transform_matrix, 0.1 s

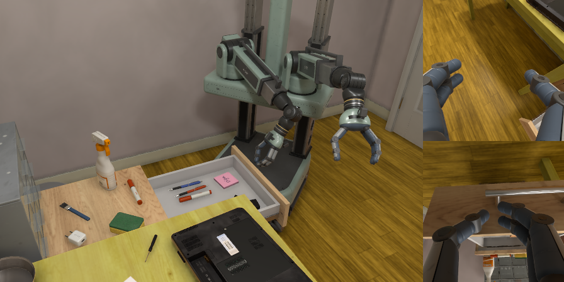R 430 128 71, 47 -36 -81, 60 80 0, 11, tips 0 -15 145, 12 14 147, -12 14 147. L 658 500 363, 71 28 -64, 38 -93 1, 89, tips 0 54 146, 12 -53 147, -12 -53 147. Camera 1652 529 1000, -74 -38 -55, -46 89 1
right matrix: -0.643 0.603 0.472 0.430 0.487 0.798 -0.355 0.128 -0.591 0.002 -0.807 0.071; gripper: 0.011; thumb: 0.000 -0.015 0.145; index: 0.012 0.014 0.147; middle: -0.012 0.014 0.147
left matrix: 0.592 0.375 0.713 0.658 0.245 -0.927 0.284 0.500 0.768 0.007 -0.641 0.363; gripper: 0.089; thumb: 0.000 0.054 0.146; index: 0.012 -0.053 0.147; middle: -0.012 -0.053 0.147

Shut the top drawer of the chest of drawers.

right matrix: -0.645 0.602 0.471 0.428 0.488 0.799 -0.352 0.129 -0.588 0.003 -0.809 0.065; gripper: 0.012; thumb: 0.000 -0.015 0.146
left gripper: 0.090; thumb: 0.000 0.053 0.145
